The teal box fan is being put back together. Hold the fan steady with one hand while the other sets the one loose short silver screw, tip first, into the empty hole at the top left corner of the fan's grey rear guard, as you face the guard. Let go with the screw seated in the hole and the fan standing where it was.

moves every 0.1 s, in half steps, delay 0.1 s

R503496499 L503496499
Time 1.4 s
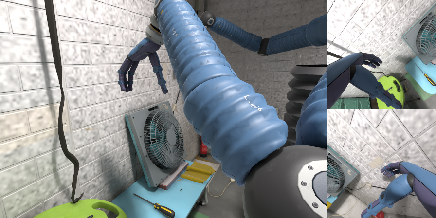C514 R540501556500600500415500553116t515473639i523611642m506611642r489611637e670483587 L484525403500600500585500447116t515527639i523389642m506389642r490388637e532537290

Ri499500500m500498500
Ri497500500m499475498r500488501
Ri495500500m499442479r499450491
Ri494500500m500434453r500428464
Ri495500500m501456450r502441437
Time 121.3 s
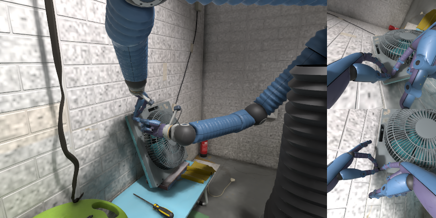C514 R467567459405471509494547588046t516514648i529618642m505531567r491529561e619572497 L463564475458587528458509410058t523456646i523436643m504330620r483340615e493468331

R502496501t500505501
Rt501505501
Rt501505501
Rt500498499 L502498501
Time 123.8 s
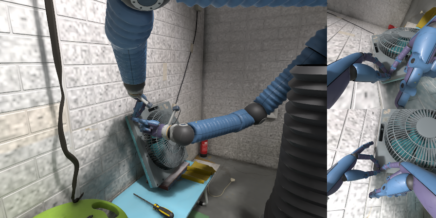C514 R466568460405471509494547588042t517517648i530617642m505530567r491529561e619572497 L462567476458587528458509410058t523456646i523436643m504330620r483340615e493469333

Rt499490497
Rt499489497
Rt499492496
hold
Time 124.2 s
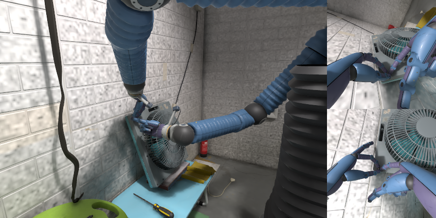C514 R466568460405471509494547588053t516505645i530617642m505530567r491529561e619572497 L462567476458587528458509410058t523456646i523436643m504330620r483340615e493469333

hold
R503494499t500500498
Rt500505502
Rt500505503
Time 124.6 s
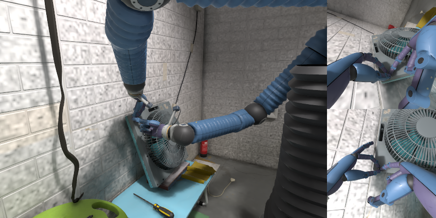C514 R466568460405471509494547588055t515504644i530618642m505530567r491529561e619572497 L462567476458587528458509410058t523456646i523436643m504330620r483340615e493469333

Rt500505502
R501496503t501505501
R499498502t501505501
Rt501505500
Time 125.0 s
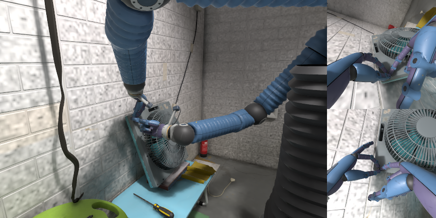C514 R466568460405471509494547588048t516511648i530617642m505530567r491529561e619572497 L462567476458587528458509410058t523456646i523436643m504330620r483340615e493469333

Rt500499499
Rt500498499
Rt500503500
hold
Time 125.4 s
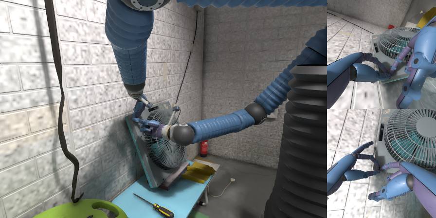C514 R466568460405471509494547588046t516512647i530617642m505530567r491529561e619572497 L462567476458587528458509410058t523456646i523436643m504330620r483340615e493469333

Rt501505501
Rt501505501
Rt500502500
Rt499495499
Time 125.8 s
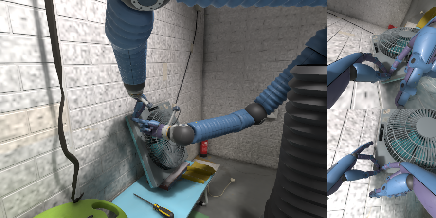C514 R466568460405471509494547588040t517519648i530617642m505530567r491529561e619572497 L462567476458587528458509410058t523456646i523436643m504330620r483340615e493469333

Rt499489497
R502494501t498488497
R504492501t499491496
hold
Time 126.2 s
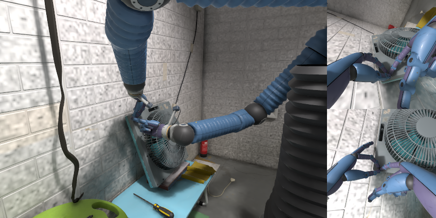C514 R466568460405471509494547588053t516506645i530618642m505530567r491529561e619572497 L462567476458587528458509410058t523456646i523436643m504330620r483340615e493469333

L502496501
R502496501t500500498 L501496503
R499496502t500505502 L501498503
Rt500505503 L501498503
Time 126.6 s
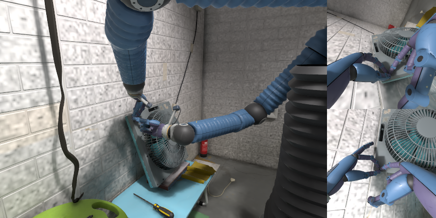C514 R466567460405471509494547588055t515504644i530618642m505530567r491529561e619572498 L462567476458587528458509410058t523456646i523436643m504330620r483340615e493469333

Rt500505502
Rt501505501
Rt501505501
Rt501504500
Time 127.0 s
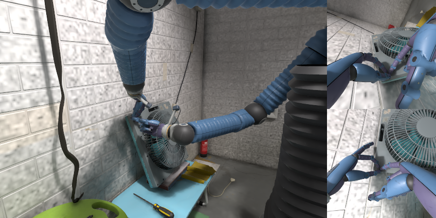C514 R466567460405471509494547588048t516511648i530618642m505530567r491529561e619572497 L461567476458587528458509410058t523456646i523436643m504330620r483340615e493469334

Rt500499499
hold
R502496501500500500500t500503500
R501498503 L504498499
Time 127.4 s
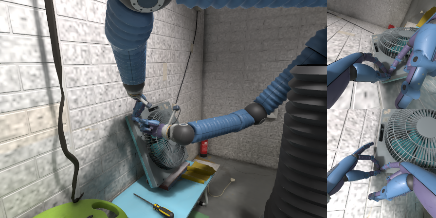C514 R466567460405471509494547588047t516512647i530618642m505530567r491529561e619572497 L461567476458587528458509410058t523456646i523436643m504330620r483340615e493469334

R501500503
R501500503t501505501
R499498502499498502500 L504498501
Rt500501500
